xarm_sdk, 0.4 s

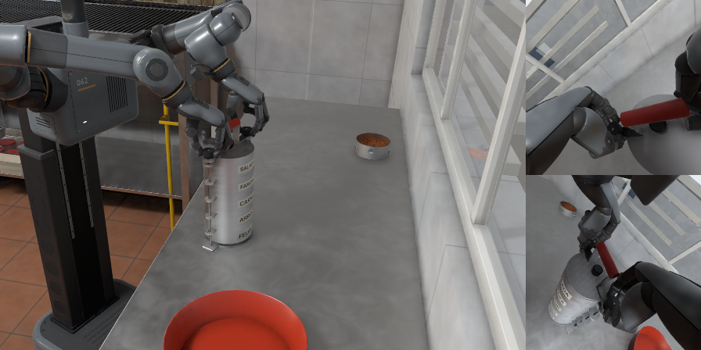R 579 -115 265, 0 0 -100, 76 65 0, 19, tips 17 30 123, 25 65 124, 6 65 124, -13 40 63. L 582 33 266, 0 0 -100, -91 -42 0, 19, tips 17 -29 123, 25 -64 124, 6 -65 124, -13 -40 63. Base. Camera 1217 -935 764, -45 75 -47, 85 53 3
right.set_servo_cartesian([578.7, -114.6, 265.1, 179.9, -0.3, 130.4])
right.set_gripper_position(165)
right.move_thumb(16.9, 30.2, 122.6)
right.move_index(25.2, 65.2, 123.7)
right.move_middle(5.6, 65.4, 123.8)
right.move_ring(-13.2, 40.5, 63.1)
left.set_servo_cartesian([581.7, 33.4, 265.7, -179.9, 0.2, -65.4])
left.set_gripper_position(168)
left.move_thumb(16.7, -28.9, 122.9)
left.move_index(25.1, -64.1, 124.3)
left.move_middle(5.6, -64.5, 123.7)
left.move_ring(-13.2, -40.2, 62.6)
base.move(0.0, 0.0, 0.0)

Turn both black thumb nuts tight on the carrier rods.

right.set_servo_cartesian([579.9, -113.0, 265.3, 180.3, -0.1, 97.6])
right.set_gripper_position(35)
right.move_thumb(19.9, 54.0, 114.7)
right.move_index(24.1, 53.5, 120.7)
right.move_middle(5.6, 53.4, 119.9)
right.move_ring(-13.2, 40.5, 59.1)
left.set_servo_cartesian([580.0, 34.1, 265.5, -180.4, 0.3, -108.9])
left.set_gripper_position(37)
left.move_thumb(18.6, -47.9, 116.9)
left.move_index(24.1, -53.1, 121.3)
left.move_middle(5.6, -56.6, 120.8)
left.move_ring(-13.2, -41.2, 57.7)
